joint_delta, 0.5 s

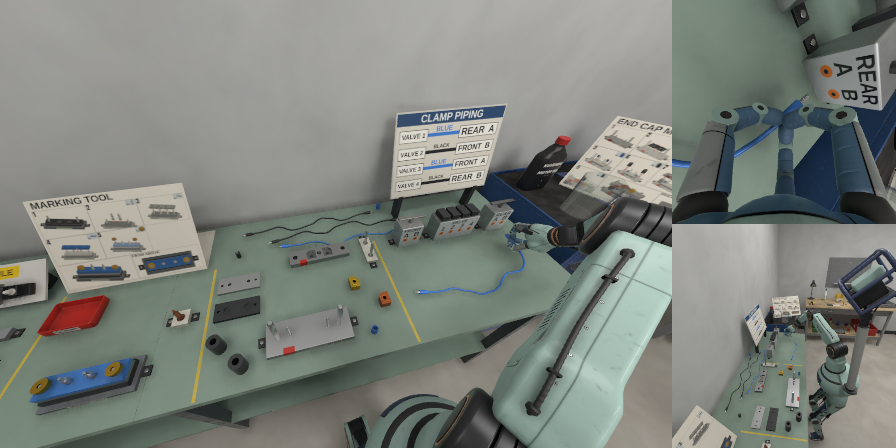R joints 64 56 69 58 47 -43, 411 -580 43, 62 -3 -78, 37 -87 33, 1, tips 0 -9 134, 5 3 130, -8 7 135. Torso joints 298. Base. Head -15 45. Camera 49 189 673, 68 -18 -71, -26 -97 0

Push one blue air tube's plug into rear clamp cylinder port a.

R451526410381498658499t500508495i497498498m510492492 B500500500
